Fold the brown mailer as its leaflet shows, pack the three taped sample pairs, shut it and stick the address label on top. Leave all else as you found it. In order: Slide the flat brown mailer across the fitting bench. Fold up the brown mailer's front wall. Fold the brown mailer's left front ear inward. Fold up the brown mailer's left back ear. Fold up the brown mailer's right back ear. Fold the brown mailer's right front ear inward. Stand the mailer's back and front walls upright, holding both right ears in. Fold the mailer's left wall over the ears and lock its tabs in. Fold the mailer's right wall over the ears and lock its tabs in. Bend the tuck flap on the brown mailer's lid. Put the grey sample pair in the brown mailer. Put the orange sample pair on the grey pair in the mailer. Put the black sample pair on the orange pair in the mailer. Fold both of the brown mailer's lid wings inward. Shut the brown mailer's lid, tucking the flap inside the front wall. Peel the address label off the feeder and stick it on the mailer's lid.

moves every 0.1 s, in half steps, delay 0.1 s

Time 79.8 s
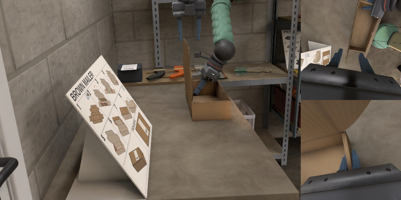C518 R541615595442582501503500600009e600516705 L531550546500600500600500497050e577450436

hold
L499518498501500502500
L497540497
L496550495501498502500e481534514
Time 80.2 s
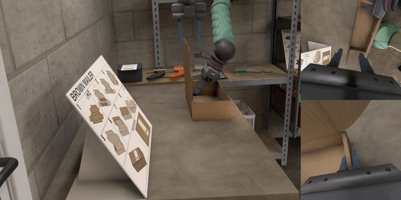C518 R541615595442582501503500600009e600516705 L531554546499600500600501497050e576452437

L495548495e483530513
L497534497
L501520498501500502460
L501506498501500502460
